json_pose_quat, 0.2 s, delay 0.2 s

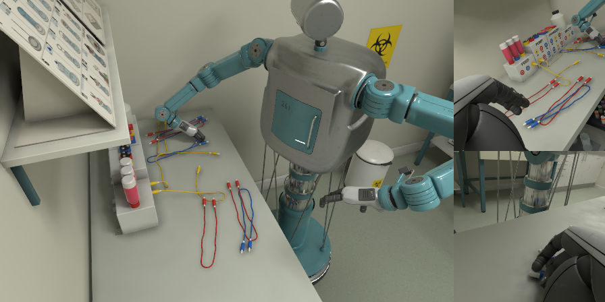R 218 -484 5, -52 -9 -85, -18 98 0, 33, tips 16 13 112, 16 78 110, 7 43 74. L 292 327 250, -18 -34 -92, -64 75 -15, 96, tips 15 12 123, 21 -106 124, 4 -106 125. Base. Camera 960 574 978, -51 -58 -64, -75 66 0
{"right": {"position": [0.218, -0.484, 0.005], "rotation": [0.276, 0.085, -0.957, 0.024], "gripper": 0.033, "thumb": [0.016, 0.013, 0.112], "index": [0.016, 0.078, 0.110], "middle": [0.007, 0.043, 0.074]}, "left": {"position": [0.292, 0.327, 0.250], "rotation": [0.143, 0.325, -0.926, 0.131], "gripper": 0.096, "thumb": [0.015, 0.012, 0.123], "index": [0.021, -0.106, 0.124], "middle": [0.004, -0.106, 0.125]}, "base": [0.000, 0.000, 0.000]}

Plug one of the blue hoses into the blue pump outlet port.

{"right": {"position": [0.220, -0.491, -0.003], "rotation": [0.273, 0.142, -0.951, 0.039], "gripper": 0.002, "thumb": [0.018, 0.038, 0.102], "index": [0.020, 0.056, 0.099], "middle": [0.006, 0.043, 0.071]}}
